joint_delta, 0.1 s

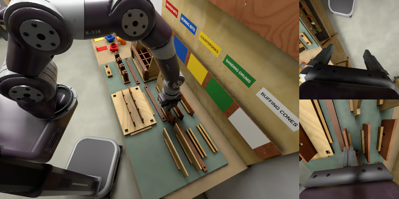R joints 66 40 39 79 0 22 84, 222 -554 77, 0 0 -100, 50 -87 0, 5. L joints -3 8 16 117 0 39 3, 376 172 301, 0 0 -100, 0 100 0, 94. Torso joints 819. Base. Camera -134 -513 679, 55 7 -83, 13 -99 0

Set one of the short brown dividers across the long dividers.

R490436500547500518470495 L501500500500500500499500 B500500500
